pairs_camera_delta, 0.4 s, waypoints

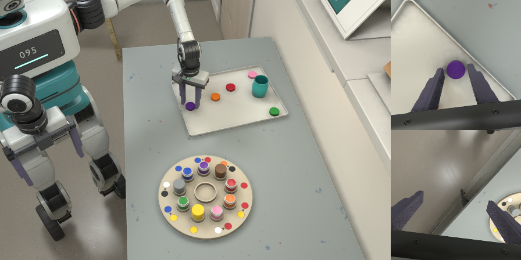R -356 90 967, -1 63 78, 79 -48 39, 128. L -19 -107 1494, -1 63 78, -92 -30 23, 48. Camera 1123, 1 -63 -78

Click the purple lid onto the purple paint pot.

R: position x=+0 y=+0 z=+0 rotation rx=+0.0 ry=+0.0 rz=+0.1 | L: position x=+0 y=+6 z=+7 rotation rx=+0.0 ry=+0.0 rz=-0.1
